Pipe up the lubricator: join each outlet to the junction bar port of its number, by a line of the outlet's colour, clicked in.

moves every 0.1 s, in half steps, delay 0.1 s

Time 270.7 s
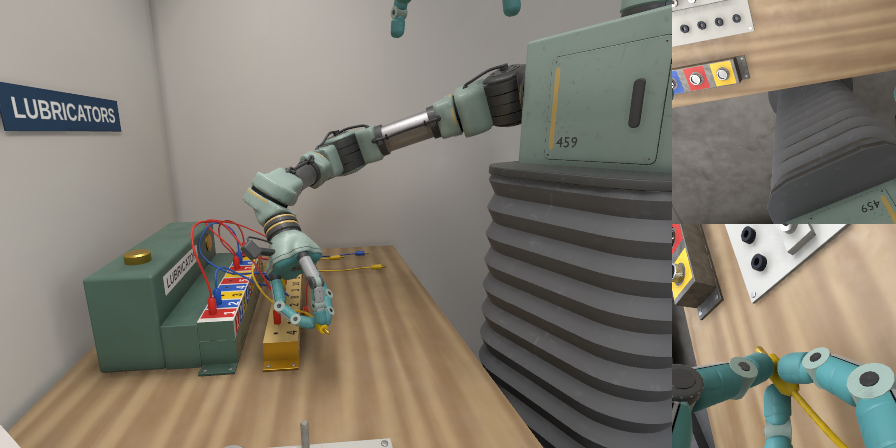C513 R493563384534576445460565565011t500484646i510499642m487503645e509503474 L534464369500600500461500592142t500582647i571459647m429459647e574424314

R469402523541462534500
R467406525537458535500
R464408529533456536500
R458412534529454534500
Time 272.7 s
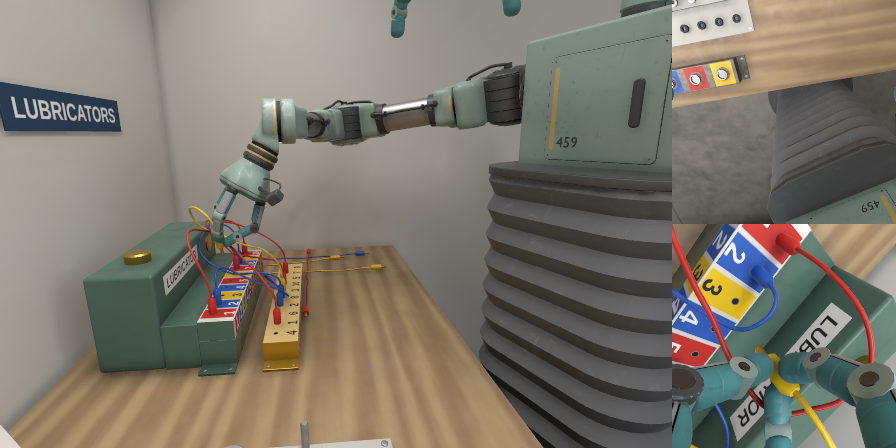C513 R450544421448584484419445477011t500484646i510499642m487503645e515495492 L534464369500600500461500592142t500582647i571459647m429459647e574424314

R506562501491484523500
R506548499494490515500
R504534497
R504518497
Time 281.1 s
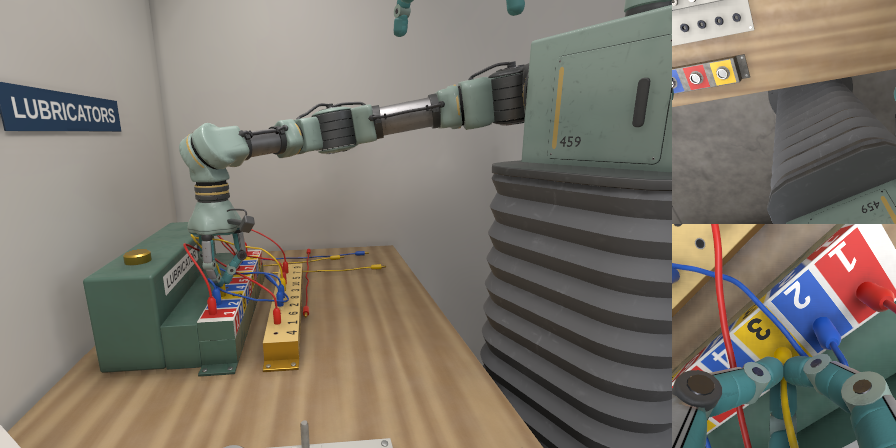C513 R448563421499600499408499462002t500491647i508504647m491504647e505497462 L535464369500600500461500592142t500582647i571459647m429459647e573424314

R505508503
R505502503
R505496503
R505494503
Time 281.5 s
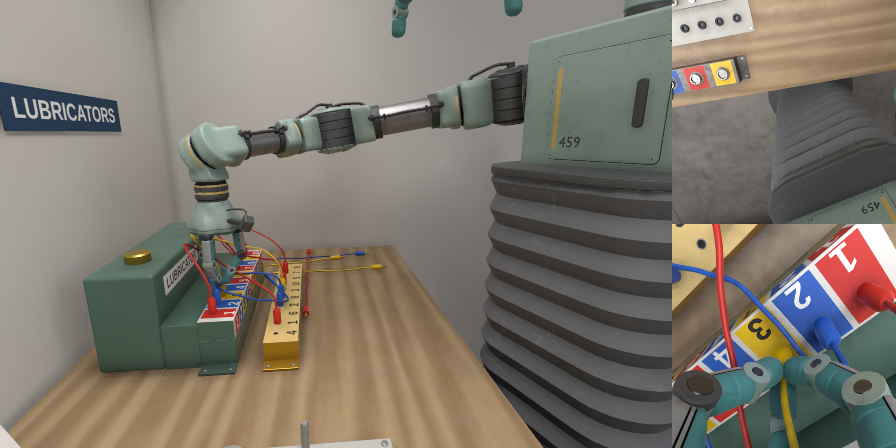C513 R448562421500600500408500462002t500491647i508504647m491504647e505496462 L534464369500600500461500592142t500582647i571459647m429459647e573424314

hold
hold
hold
hold
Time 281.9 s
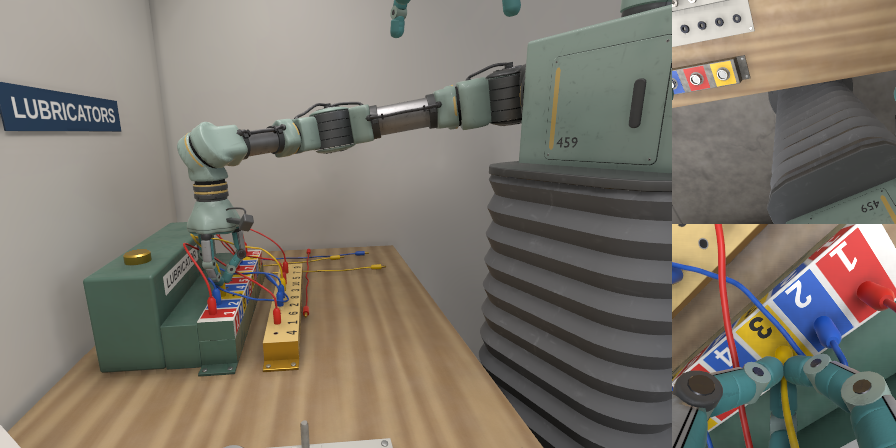C513 R448562421500600500408500462002t500491647i508504647m492504647e505496463 L534464369500600500461500592142t500582647i571459647m429459647e574424314

hold
Rt500502498i495498497m503498497
Rt500493499i504503499m495503499
Rt500488500i510507500m490506500
Rt500488501i511507500m489507501
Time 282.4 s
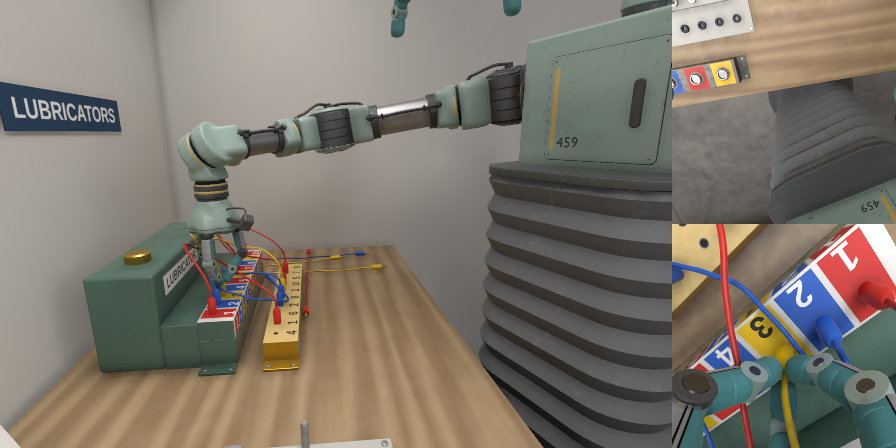C513 R448562422500600500408500462011t500485646i511506646m488507646e505496463 L534464369500600500461500592142t500582647i571459647m429459647e574424314

Ri510507500m491506501
Rt500496500i508505500m494504500
Ri506504500m495503500
Ri505504501m497502500
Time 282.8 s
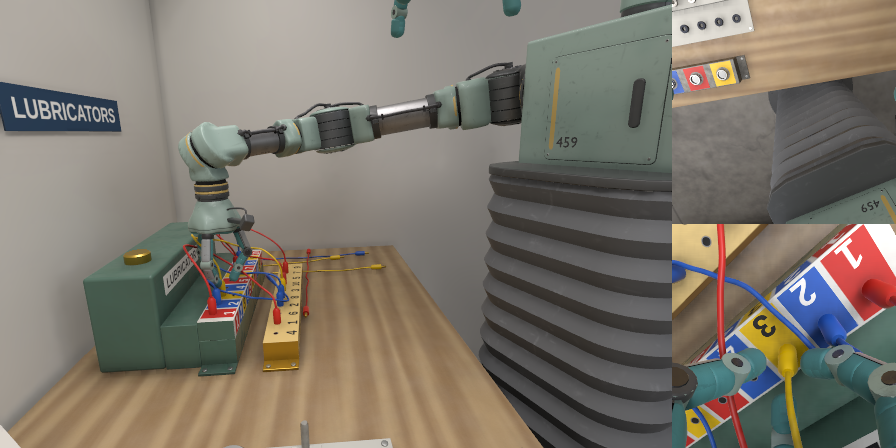C513 R448562422500600500408500462028t500478647i519510646m480512647e505496463 L534464369500600500461500592142t500582647i571459647m429459647e574424314

Rm498501500
R504490497t500505498i497499499m505497498
R508474497t500512495i487493494m515491493
R512454498t500518492i479489489m523487488
R520430499t500515493i482491490m519489489
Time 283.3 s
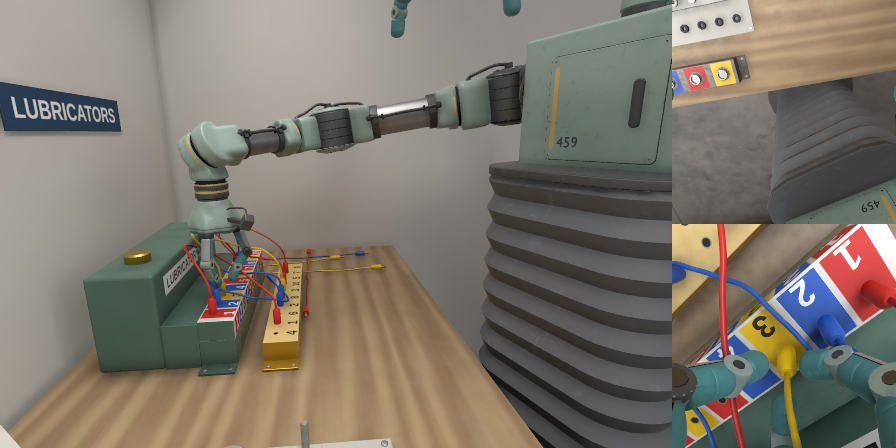C513 R448562422500600500408500462019t500483644i515508644m484509644e505496463 L534464369500600500461500592142t500582647i571459647m429459647e574424314

R531410502t500489505i511506506m489506506
R551388503t500484507i515509507m486508506
R578390507t500484507i516510508m484510507e508432555
R604414509t500495502i506504503m488508504
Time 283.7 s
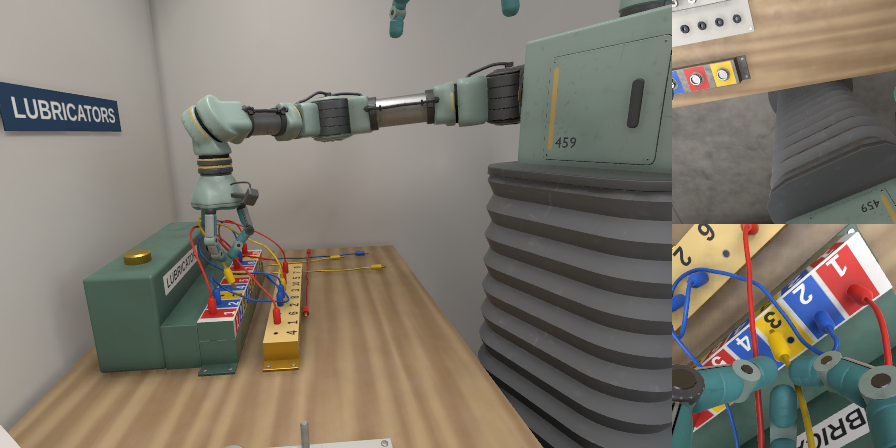C513 R454546421500600500408500462024t500480646i518510646m483509646e506486472 L534464369500600500461500592142t500582647i571459647m429459647e574424314

R627444510i499500500m498501501
R639476510t500501499m503498499
R645498511m505497498
R645512511
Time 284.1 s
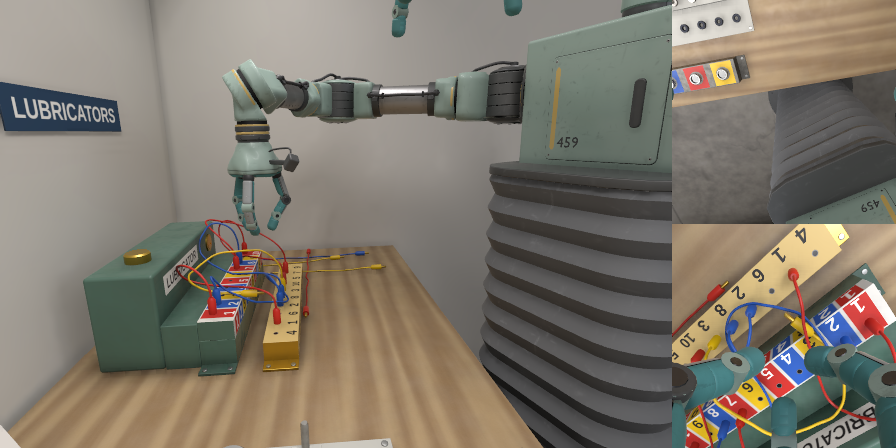C513 R471537422499600500408499462032t500477647i520512647m478513648e509480482 L534464369500600500461500592142t500582647i571459647m429459647e574424314

R645518509
R639522510
R628522508
R606518507
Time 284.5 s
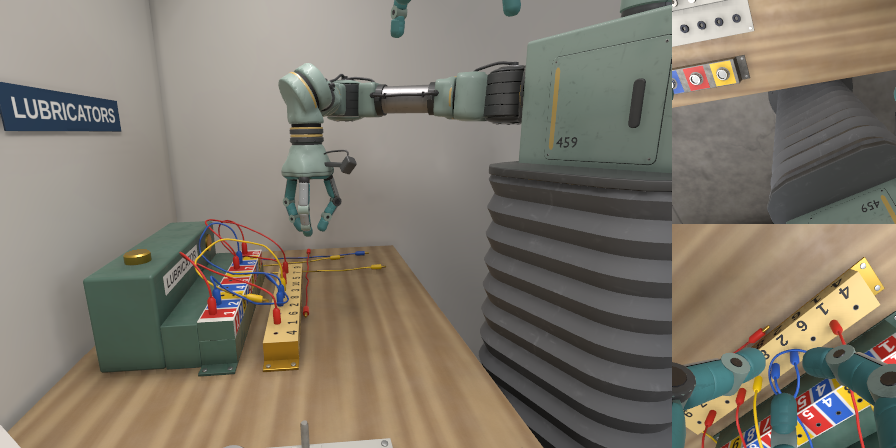C513 R494540424499600500408499462028t500478647i519511647m481511646e514479491 L534464369500600500461500592142t500582647i571459647m429459647e574424314

R584512506
R551506503
R526502500
hold
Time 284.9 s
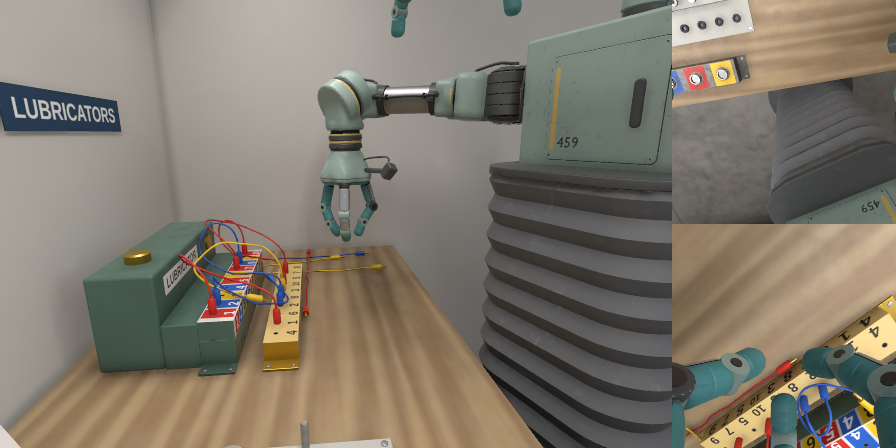C513 R510543424500600500408500462028t500478647i519511647m481511646e515480494 L534464369500600500461500592142t500582647i571459647m429459647e574424314

R504498499
hold
B500499500
B497491500
B492479500
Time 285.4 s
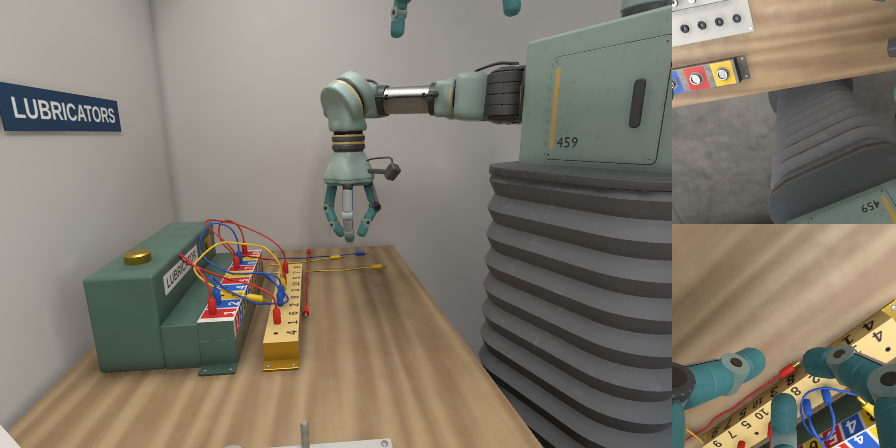C513 R510543424500600500408500462028t500478647i519511647m481511646e515480494 L534464369500600500461500592142t500582647i571459647m429459647e573424314

B487466501
B486461501
B487465500
B492479499
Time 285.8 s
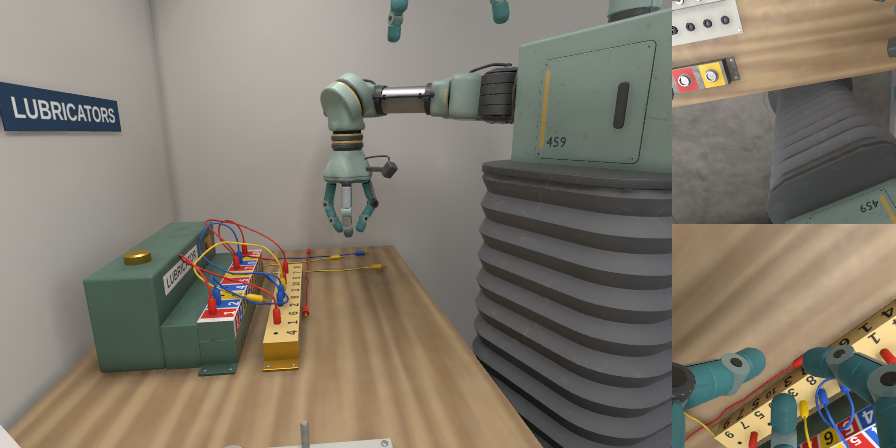C513 R510543438500600500408500461028t500478647i519511647m481511646e515480510 L534464383500600500461500592142t500582647i571459647m429459647e573424330

hold
hold
hold
hold
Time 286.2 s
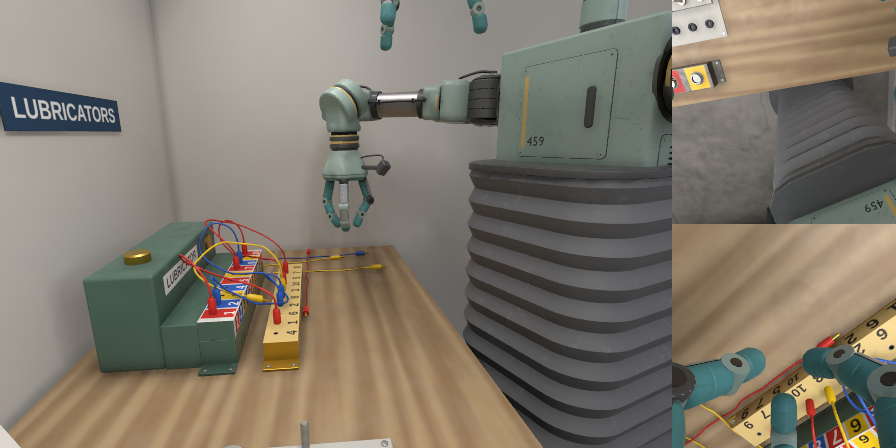C513 R510543442500600500408500462028t500478647i519511647m481511646e513479509 L533464386500600500461500592142t500582647i571459647m429459647e574425329

hold
hold
hold
hold
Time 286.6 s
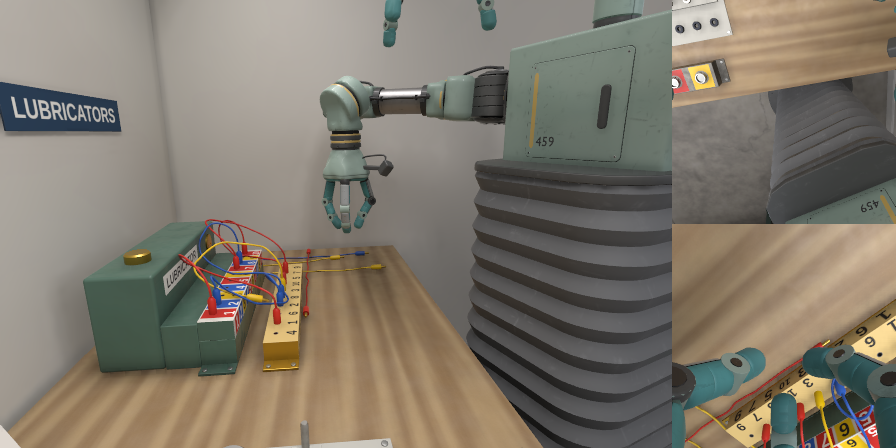C513 R510543441500600500408500462028t500478647i519511647m481511646e515480511 L534464385500600500461500592142t500582647i571459647m429459647e573424331

hold
hold
hold
hold
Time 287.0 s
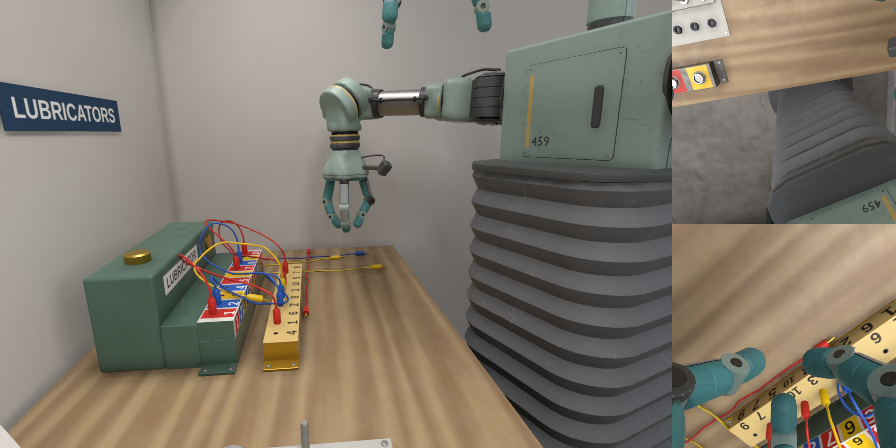C513 R510543442500600500408500462028t500478647i519511647m481511646e514480511 L533464386500600500461500592142t500582647i571459647m429459647e573424331

R503506524
R503514548500502498500
R503526574505504489500 L504498501
R501534593509508478500 L504498497
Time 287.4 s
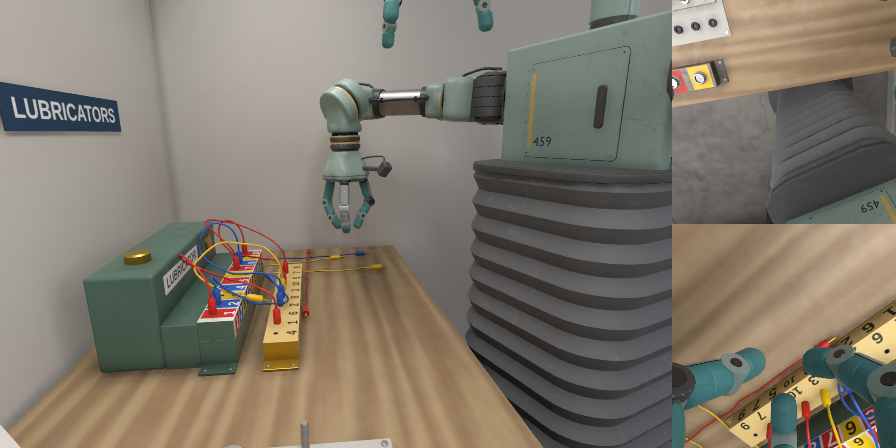C513 R510545446501600500407501462028t500478647i519511647m481511646e518481516 L533464387500600500461500592142t500582647i571459647m429459647e573424332

R500542611515512465500
R500548623518516457500
R499550630519518451500
R499550632519520447500
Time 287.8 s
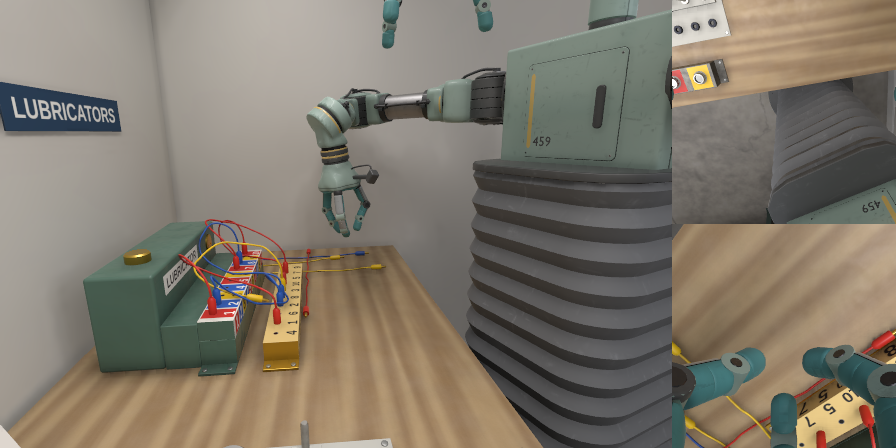C513 R510551462517598506407518468028t500478647i519511647m481511646e524483524 L533464386500600500461500592142t500582647i571459647m429459647e573424331

R499550630516522445500
R500552627514522443500
R504558627512520446500
R510562622513518448500
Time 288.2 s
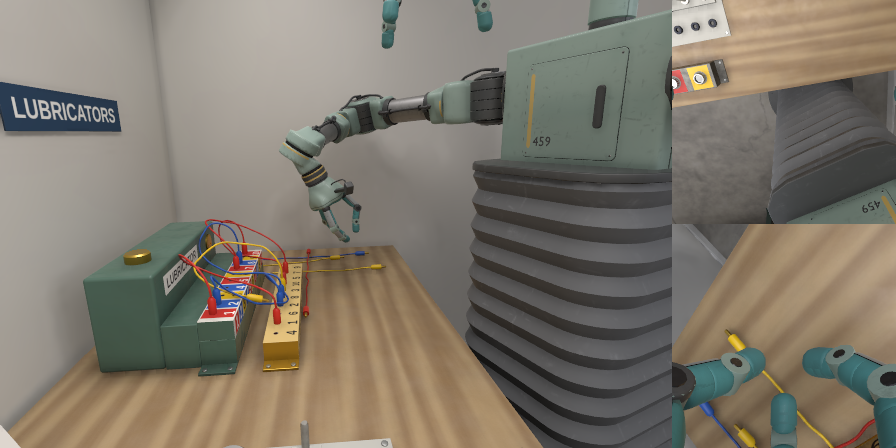C513 R511561487553584509417554484028t500478647i519511647m481511646e528488528 L533464386500600500461500592142t500582647i571459647m429459647e573424331

R517566607510516456500
R522568584507512465500
R528562553505508477500
R528552528502504488500
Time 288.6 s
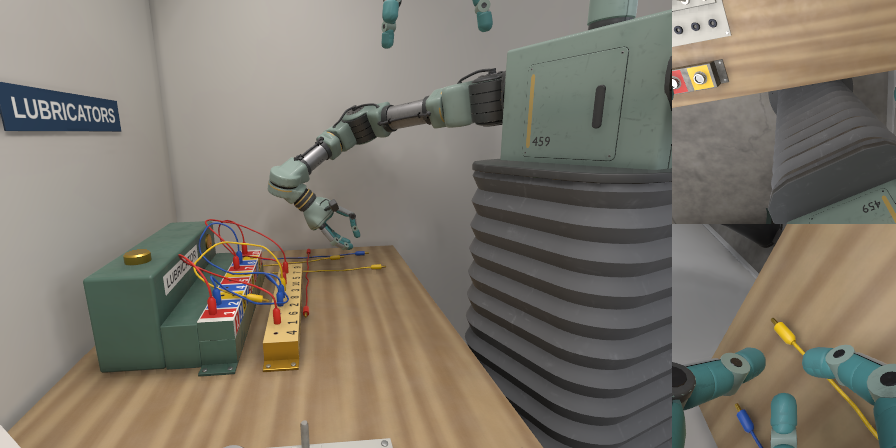C513 R514571503572569507432573493028t500478647i519511647m481511646e526493526 L533464386500600500461500592142t500582647i571459647m429459647e573424331

R522530509
R512514502
hold
hold
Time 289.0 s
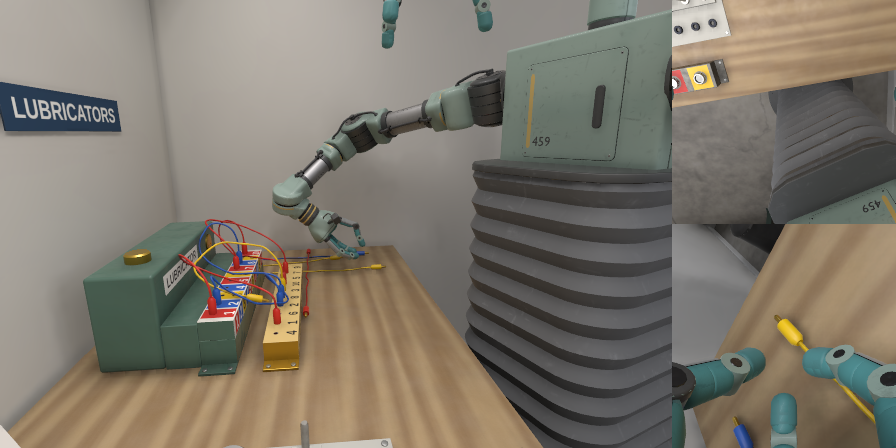C513 R518578507576564506436577494028t500478647i519511647m481511646e526498524 L533464386500600500461500592142t500582647i571459647m429459647e573424331

hold
R518502499502502500500t500503500i498498500m502499500
R536510501t500507498i491494496m508495497
R557520502502504500500t500502500i498499500m502499500
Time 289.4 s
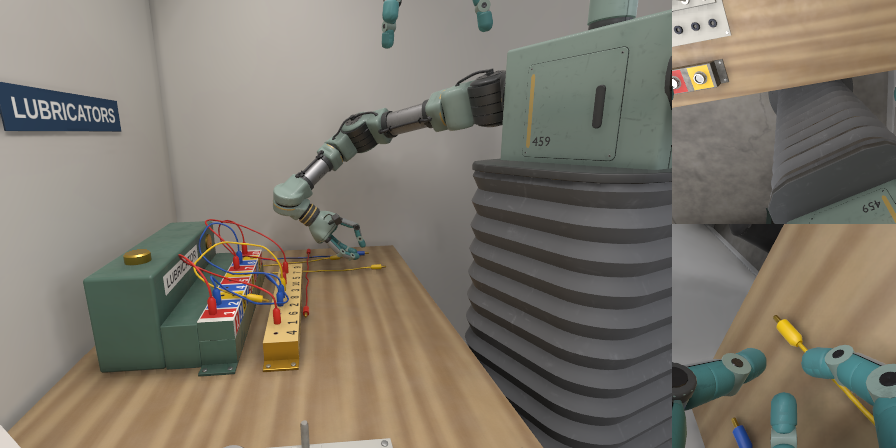C513 R520579507576564506436577495022t500481646i517509646m483510646e527498525 L533464386500600500461500592142t500582647i571459647m429459647e573424331

R563528503500504500500t500507497i490495495m509495496
R557536502500504500500t500498501i503502501m498501501
R543540502
R526536498500502500500
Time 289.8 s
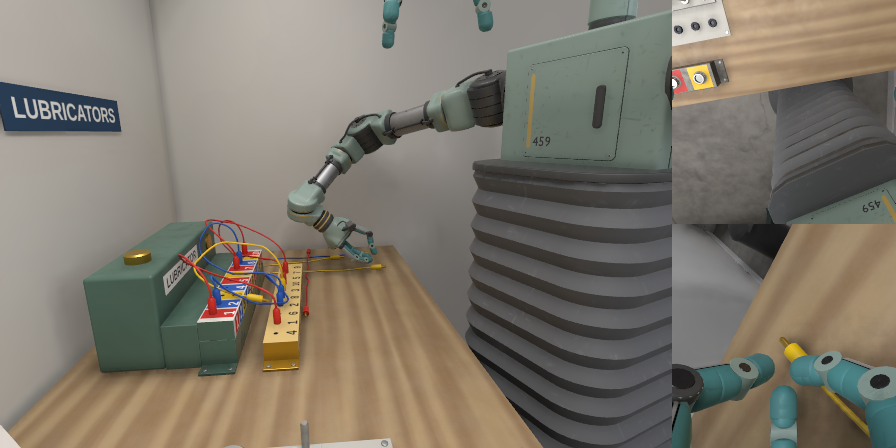C513 R529585507577564505436577497018t500482646i514508645m486508645e530500529 L533464386500600500461500592142t500582647i571459647m429459647e573424331

R514528498
R506516497m499501501
hold
hold
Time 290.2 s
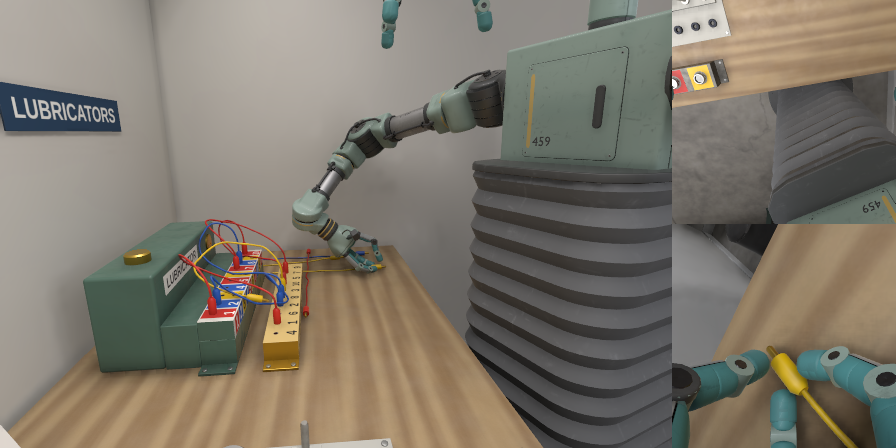C513 R530589507577564504436577497021t500481647i516508646m484508646e530502528 L533464386500600500461500592142t500582647i571459647m429459647e573424331

Ri501502501
hold
Rt500502500i490496500m509496500
Ri483491492m517492492
hold
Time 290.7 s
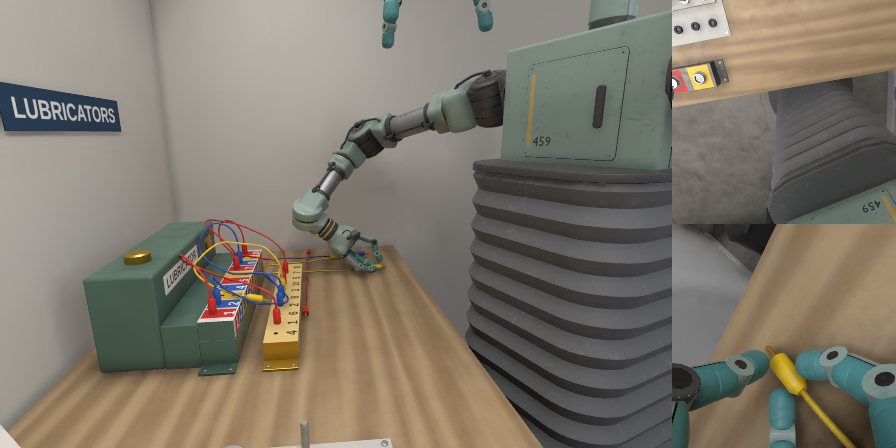C513 R530589507577564504436577497019t500481647i515508646m485508647e530502528 L533464386500600500461500592142t500582647i571459647m429459647e573424331

Ri488496493m513495493
Ri489501495m512499495
Ri489502496
hold
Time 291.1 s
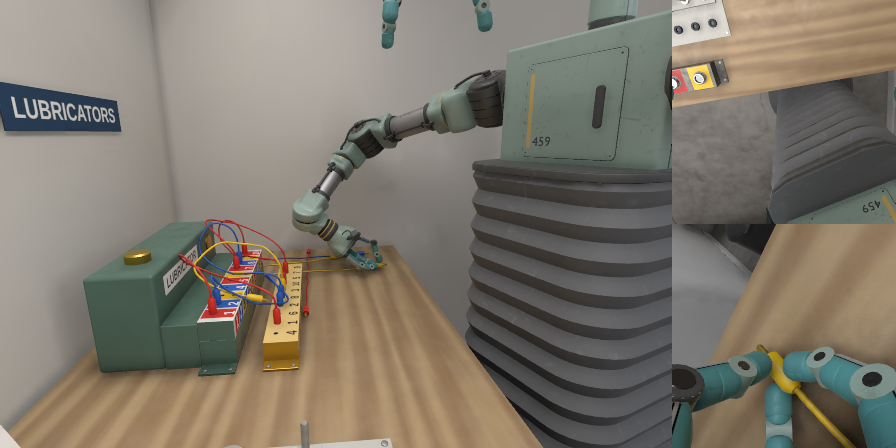C513 R531589507577564504436577497012t500482647i512502644m487503646e530502528 L533464386500600500461500592142t500582647i571459647m429459647e573424331

hold
hold
hold
Ri491501498m507500498
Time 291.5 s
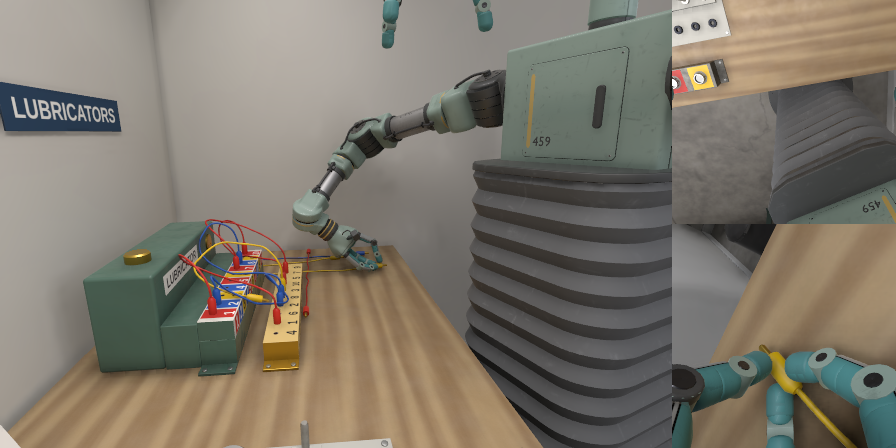C513 R531589507577564504436577497013t500482647i512503645m487504646e530502528 L533464386500600500461500592142t500582647i571459647m429459647e573424331

Ri481493487m518493488
Rm519492488
Ri482494488
Ri483499491m518496490
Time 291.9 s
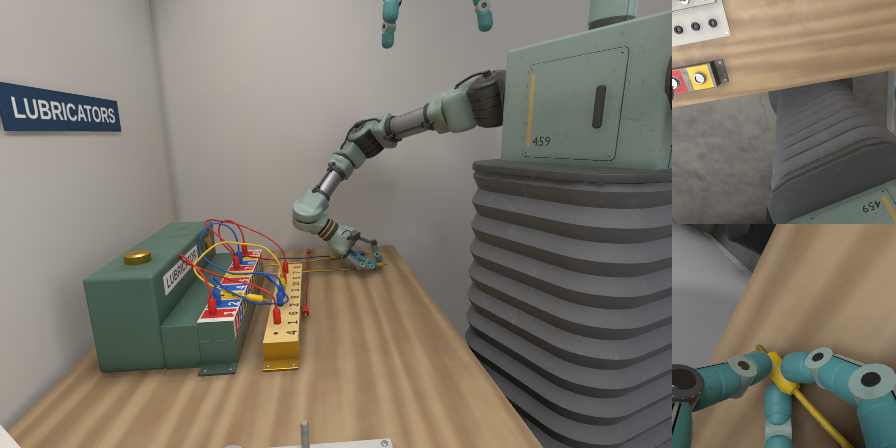C513 R530589507577564504436577497012t500482647i511499643m487502645e530502528 L533464386500600500461500592142t500582647i571459647m429459647e573424331

Rt500501500i484500493
Rt500502500
Rm519495490
hold
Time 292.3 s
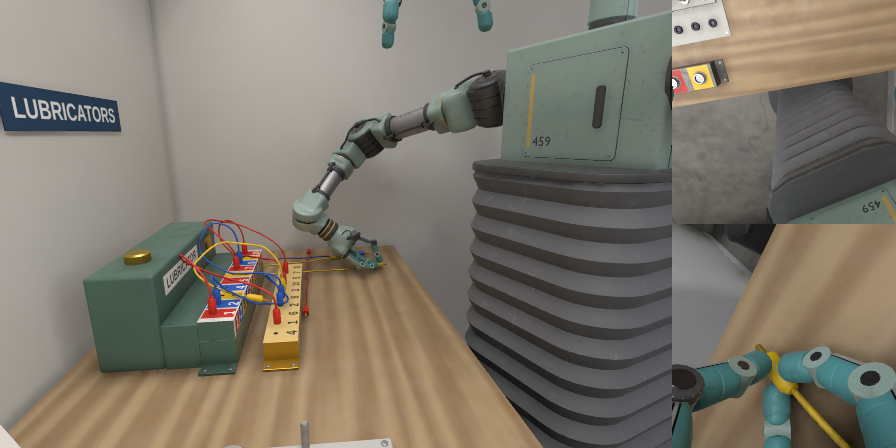C513 R530589507577564504436577497011t500483647i511499643m487502645e530502528 L533464386500600500461500592142t500582647i571459647m429459647e573424331

hold
R502490500
R502480500
R502466500
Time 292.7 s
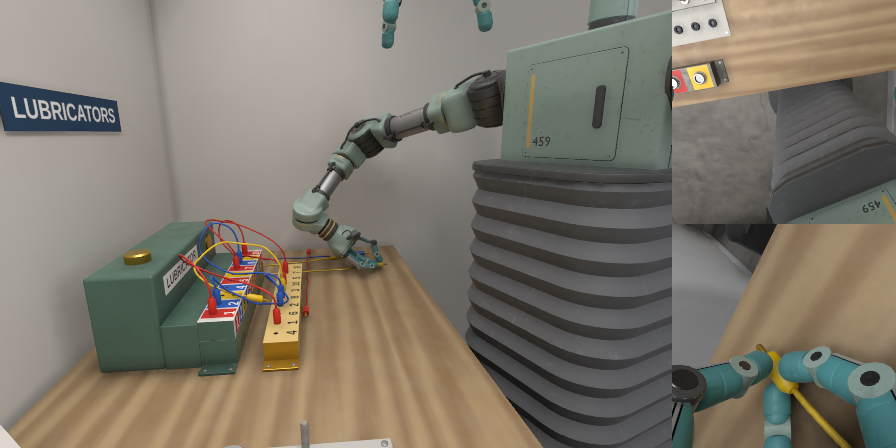C513 R530588507577564504436577497011t500483647i511499643m487502645e530501528 L533464386500600500461500592142t500582647i571459647m429459647e573424331

R504454499
R504446499
R504444499
R502458498
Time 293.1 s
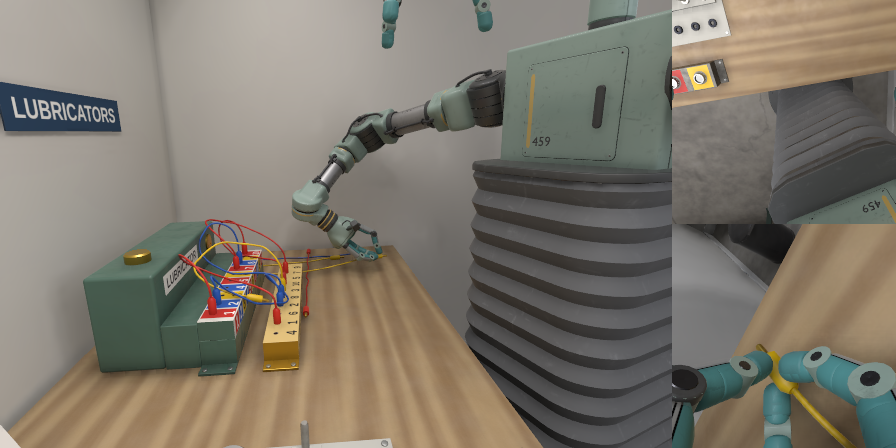C513 R531580507577564504436577497011t500483647i511499643m487502645e533497531 L533464386500600500461500592142t500582647i571459647m429459647e573424331

hold
hold
hold
hold
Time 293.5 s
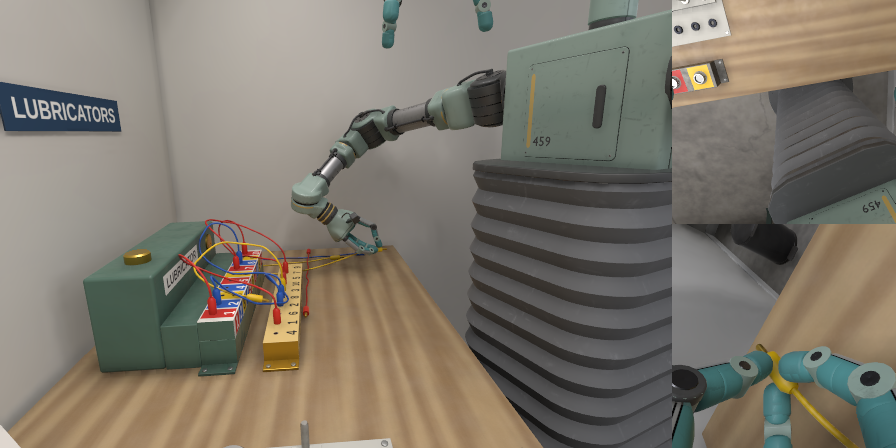C513 R530578507577564504436577497011t500483647i511499643m487502645e533496532 L533464386500600500461500592142t500582647i571459647m429459647e573424331

hold
R513490478500500502500
R522484454499500506500
R533474422498498516500
R540470401498498527500
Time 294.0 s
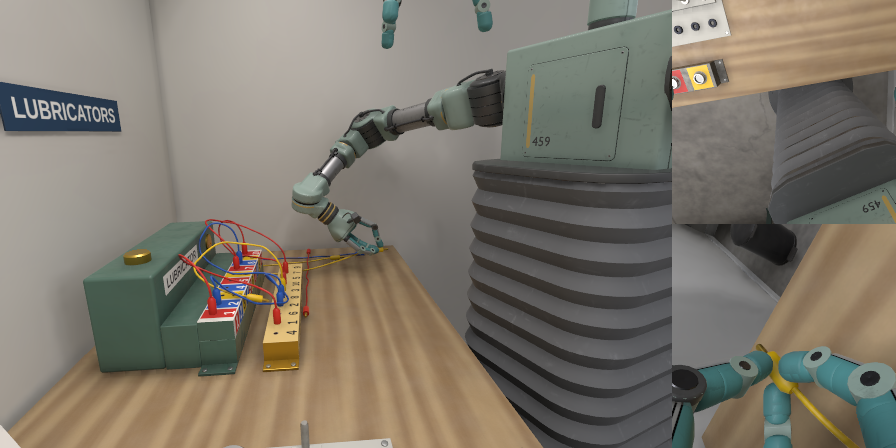C513 R531577504576565504435576497011t500483647i511499643m487502645e533495532 L533464386500600500461500592142t500582647i571459647m429459647e573424331

R547464380497498537500
R552462367496496541500
R554462359495496535500
R552466355496496525500
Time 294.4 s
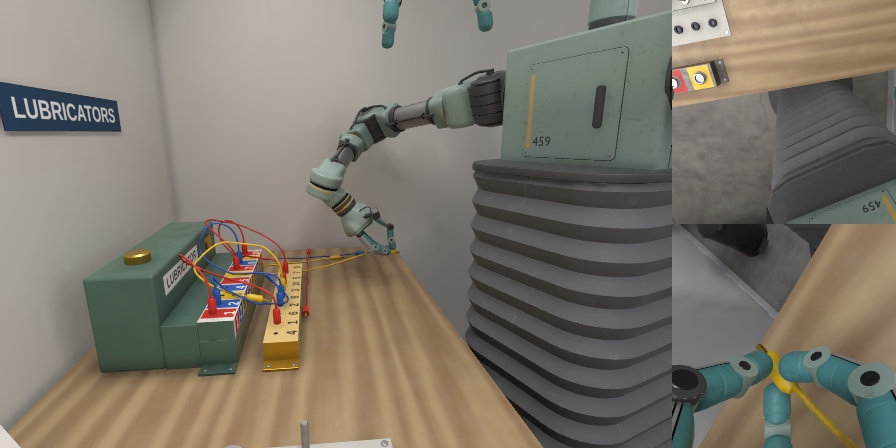C513 R537572486563578505423563495011t500483647i511499643m487502645e535493534 L533464386500600500461500592142t500582647i571459647m429459647e573424331

R550470353497496510500
R547474352498494500500
R545476352499494494500
R545478352501494492500
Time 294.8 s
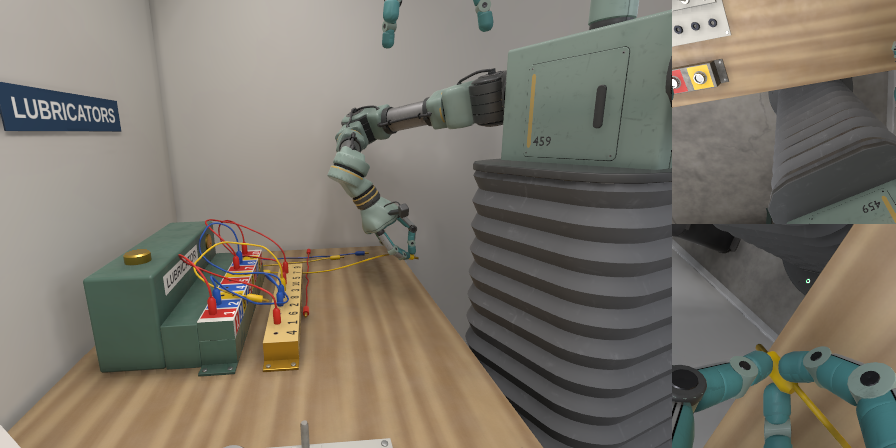C513 R544568461554584506416554492011t500483647i511499643m487502645e523495522 L533464386500600500461500592142t500582647i571459647m429459647e573424331

R545478352501494492500
R545478352501494492500
R545480352501494492500
R545480352501494490500
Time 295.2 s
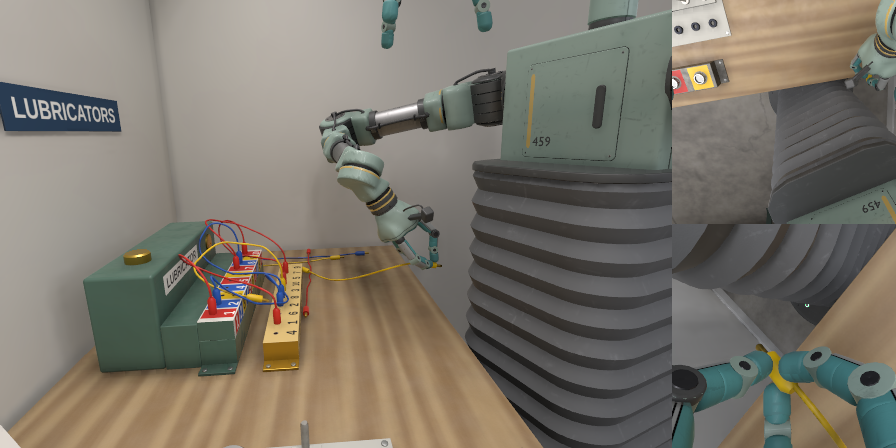C513 R551564436558581509419558489011t500483647i511499643m487502645e509498497 L533464386500600500461500592142t500582647i571459647m429459647e573424331

R543480352501494492500
R543480350499494492500
R543480350499494492500
R543482350499494492500
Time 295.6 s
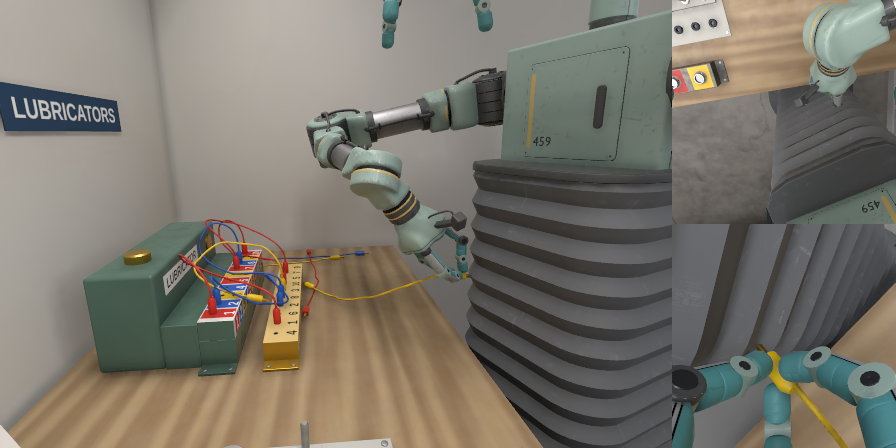C513 R557561411561578512423562487011t500483647i511499643m487502645e503499469 L533464386500600500461500592142t500582647i571459647m429459647e573424331

R543482352501492492500
R536482355501492494500e537504349
R511482367500492500500e540500371
R478486390495494509500e534486400
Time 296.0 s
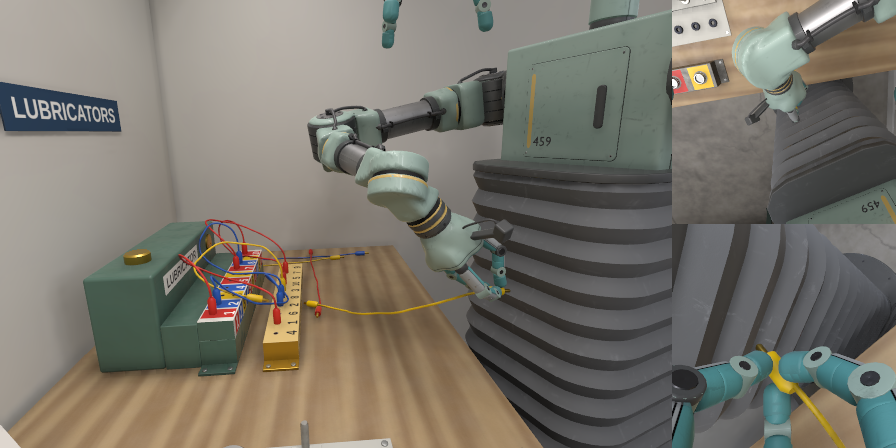C513 R563559385565575515427566484011t500483647i511499643m487502645e506500442 L533464386500600500461500592142t500582647i571459647m429459647e573424332

R435492453492494525500e507468467
R404500518486494540500e480454531
R388506575481492553500e462450584
R385508597480492559500e459452609
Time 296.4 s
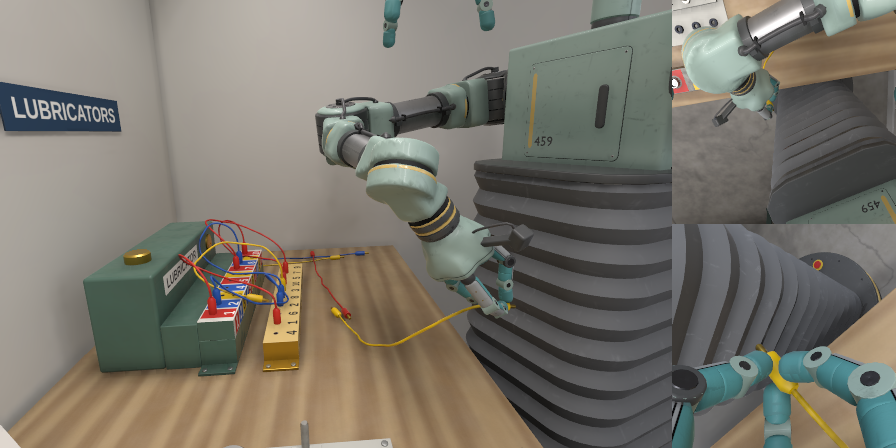C513 R555558373555582515421557479011t500483647i511499643m487502645e509495432 L534464385500600500461500592142t500582647i571459647m429459647e573424331

R388508605479492562500
R390508603478494560500
R391510601478494560500
R391510599478494560500e491494631
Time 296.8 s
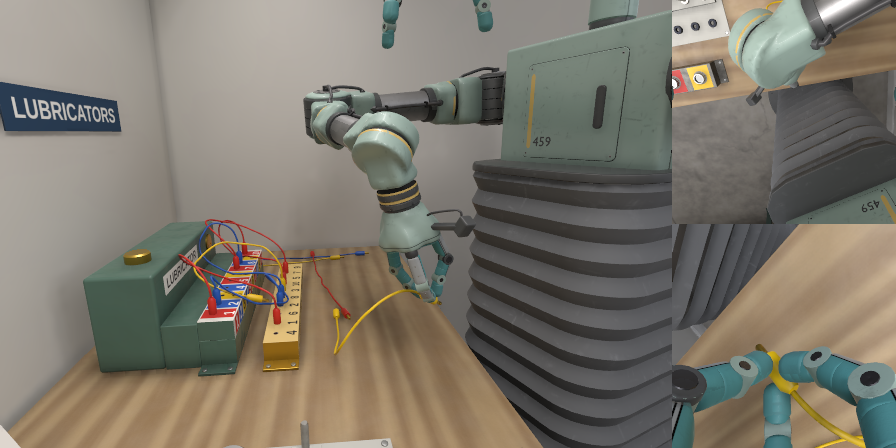C513 R532560392519598505407520469011t500483647i511499643m487502645e502487457 L533464386500600500461500592142t500582647i571459647m429459647e573424331

R391512599478494560500e500510637
R386512595478494558500e510526640
R382512590478496558500e520538641
R378510580478496558500e529544633
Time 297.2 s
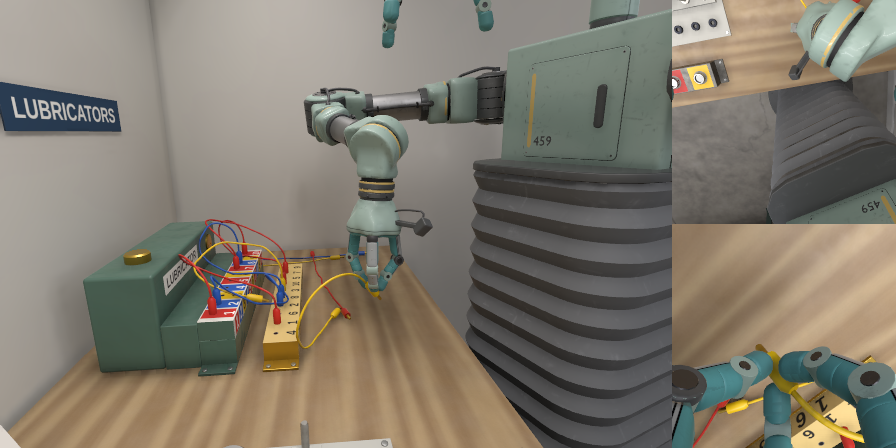C513 R515562407489599495407488466011t500483647i511499643m487502645e503488475 L533464386500600500461500592142t500582647i571459647m429459647e573424331

R380508564478496556500e535548618
R384504547479496552500e536544598
R393504530480496545500e533540572
R406508520483496539500e526530551
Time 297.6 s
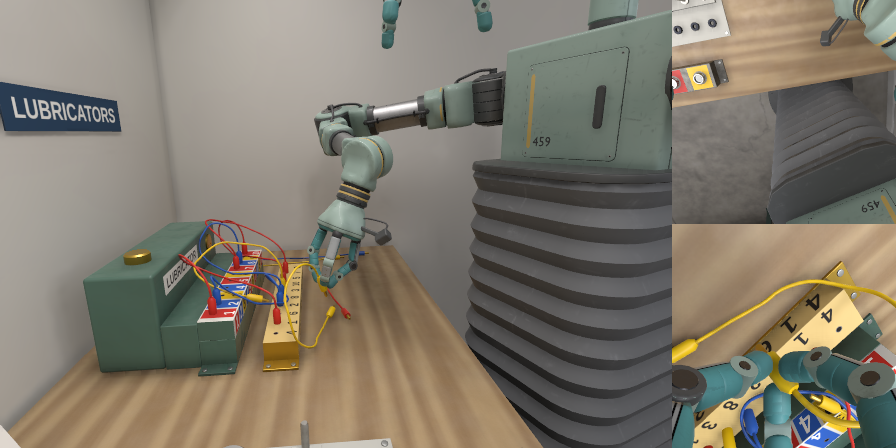C513 R491564420456588481418452468011t500483647i511499643m487502645e510497499 L533464386500600500461500592142t500582647i571459647m429459647e573424331

R425516511488498530500e519530532
R446524506491498522500
R464522503494500515500
R478520501495500511500
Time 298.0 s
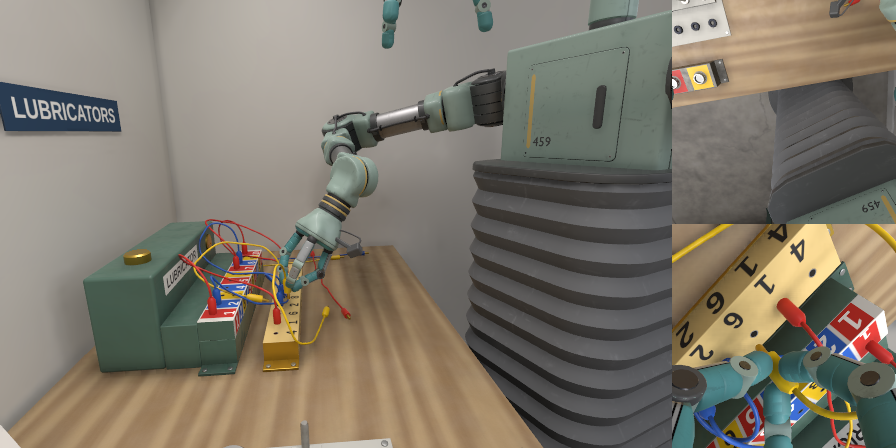C513 R479566422443578476428438470011t500483647i511499643m487502645e513500504 L533464386500600500461500592142t500582647i571459647m429459647e573424331

hold
hold
R504498499
hold
